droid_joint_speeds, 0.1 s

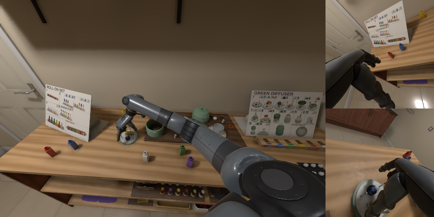R joints 56 23 -40 65 85 -81 -63, 625 -25 64, -1 0 -100, -17 99 0, 71, tips 17 -13 122, 29 105 124, 6 44 76, -13 40 66. L joints -6 57 37 135 67 -99 20, 427 428 291, -1 1 -100, -100 0 1, 96, tips 17 13 122, 29 -106 123, 6 -107 125, -18 -107 121. Torso joints 704. Base. Head -25 38. Camera 128 -37 611, 71 -33 -62, -43 -90 0

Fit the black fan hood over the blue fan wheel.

[0.00, 0.03, 0.02, 0.05, 0.00, 0.00, 0.06, 0.29, -0.001, 0.051, 0.008, -0.004, -0.042, 0.008, 0.000, 0.000, 0.000, 0.000, 0.000, 0.000, 0.00, 0.00, 0.00, 0.00, 0.00, 0.00, 0.00, 0.00, 0.000, 0.000, 0.000, 0.000, 0.000, 0.000, 0.000, 0.000, 0.000, 0.000, 0.000, 0.000, 0.000, 0.000, 0.000, 0.00, 0.00, 0.00]
